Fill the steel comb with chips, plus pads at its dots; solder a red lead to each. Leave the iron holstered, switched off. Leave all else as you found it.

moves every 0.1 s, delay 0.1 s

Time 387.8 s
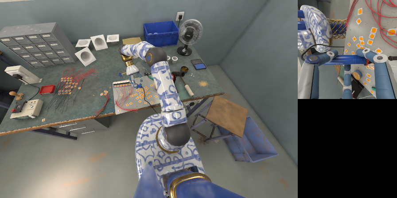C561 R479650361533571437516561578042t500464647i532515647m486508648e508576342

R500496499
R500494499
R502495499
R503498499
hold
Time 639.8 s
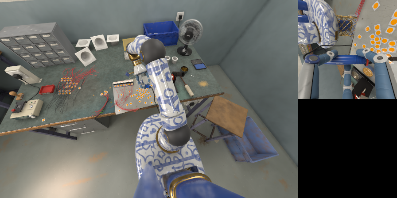C561 R491645357533571437516561577043t500464647i532515647m486509648e502562331

R462511506
R473512504
R487508502
hold
R500499500
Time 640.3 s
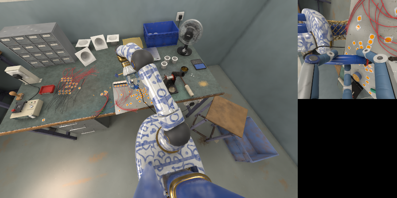C561 R474650359533571437516561577043t500464647i532515647m486509648e492574334

hold
hold
hold
hold
hold
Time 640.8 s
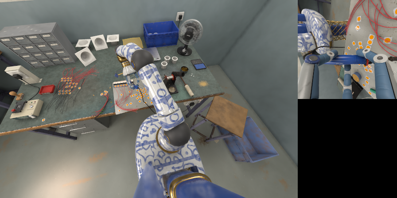C561 R474650359533571437516561578043t500464647i532515647m486509648e492574334

R500501500
R500502500
R500502500
R500501500
R500501500
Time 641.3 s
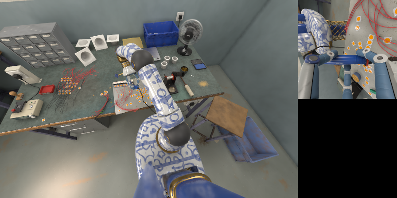C561 R474651359533571437516561577043t500464647i532515647m486509648e492574335

hold
hold
hold
hold
hold
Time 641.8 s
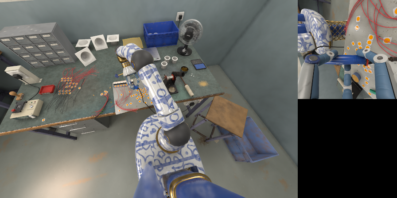C561 R474651359533571437516561578043t500464647i532515647m486508648e492575335

hold
hold
hold
hold
hold
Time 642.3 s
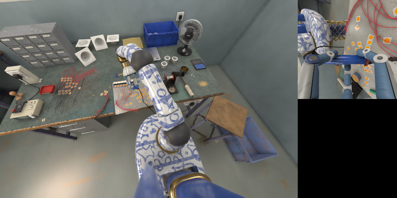C561 R474651359533571437516561578043t500464647i532515647m486508648e492575335

hold
hold
R500498500
R500496500
R501495500
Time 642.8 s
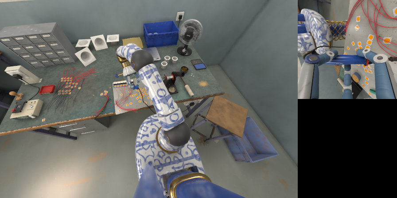C561 R474651359533571437516561578043t500464647i532515647m486509648e492574335

R503495499
R503496499
hold
hold
hold
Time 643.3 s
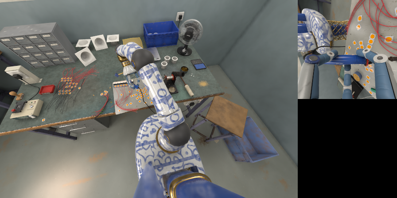C561 R474649359533571437516561578043t500464647i532515647m486509648e493573334

hold
hold
hold
hold
hold
